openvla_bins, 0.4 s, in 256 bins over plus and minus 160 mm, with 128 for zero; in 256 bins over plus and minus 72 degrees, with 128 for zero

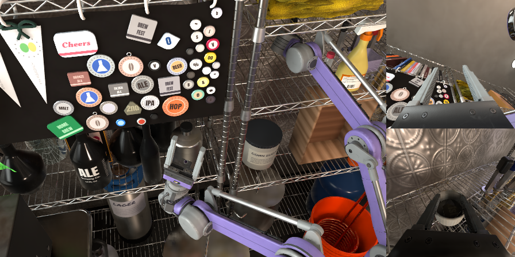R 404 -344 1270, 44 -27 86, 88 34 -34, 52. L -12 44 780, 18 -68 -71, 92 37 -11, 61. Camera 1945, 0 -70 -71

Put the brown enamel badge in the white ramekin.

128 126 126 129 129 127 158 128 128 128 128 128 128 195
